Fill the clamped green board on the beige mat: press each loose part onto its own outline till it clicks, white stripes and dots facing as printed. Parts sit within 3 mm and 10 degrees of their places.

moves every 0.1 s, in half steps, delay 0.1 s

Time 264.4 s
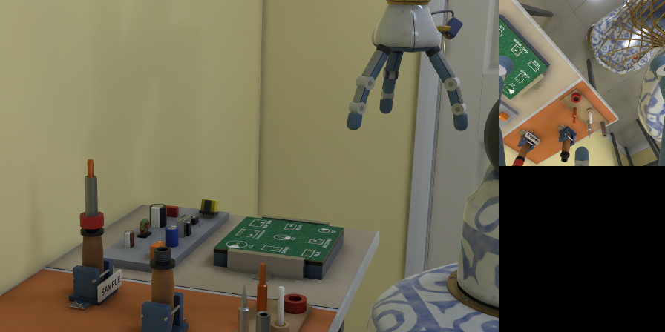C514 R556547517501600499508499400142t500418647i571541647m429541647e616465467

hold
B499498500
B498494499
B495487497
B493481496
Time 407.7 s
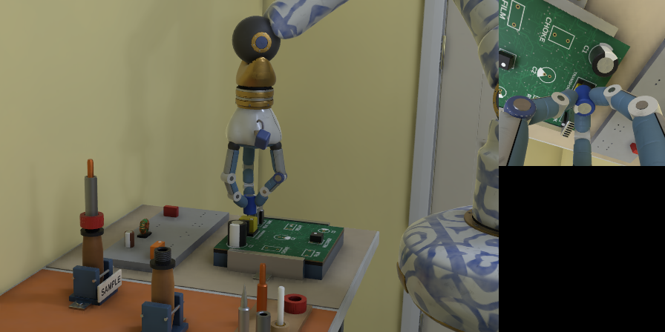C514 R511590557500600500413500549014t500487645i515509646m487508646e578480564

R544530502500548500500e510484488
R526526501500526500500
R512518500500510500500t500531477i459477459m540476458
R502510500t500527482i463480467m536478466
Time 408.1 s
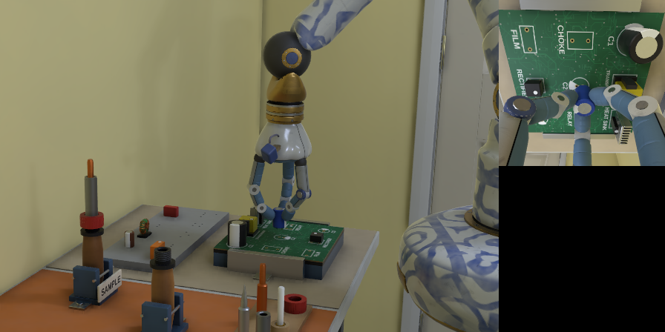C514 R519595558500600500431500572014t500487645i515509646m487508646e579478562

Rt500524485i466481472m533480471
hold
hold
R502506498502504502500
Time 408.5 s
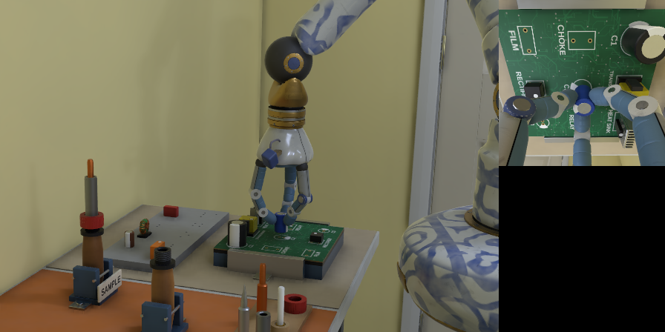C514 R519596558500600500431500572014t500487645i515509646m487508646e579479562

R504512498502508504500
R504514498502506504500
R502516500
R500522500
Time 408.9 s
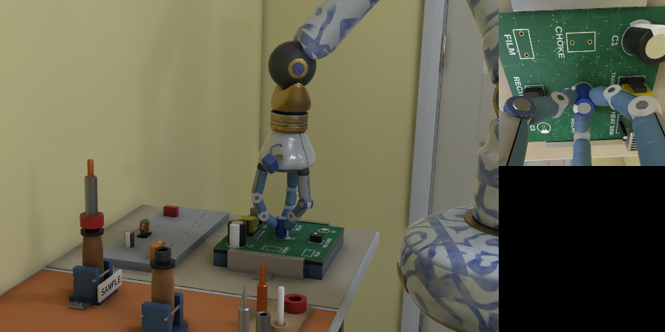C514 R520599558498600501434498575014t500487645i515509646m487508646e578478562

R500530500t500526483i464481470m535479469
R500530500t500530478i463478465m538478463
Rt500533475i460476461m541476459
R500516500t500534474i459476459m542475457
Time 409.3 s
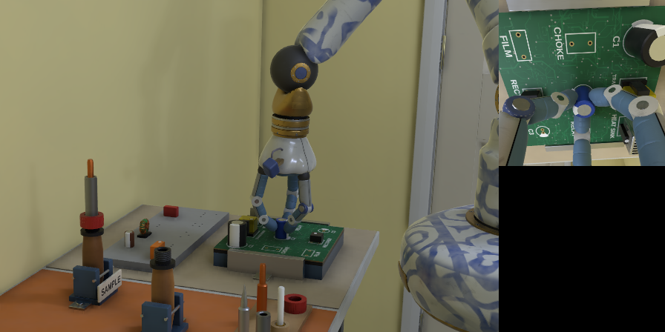C514 R520599558497600502434497575014t500487644i514509645m487508645e577479562

R500504500
R500502500
R500502500
hold
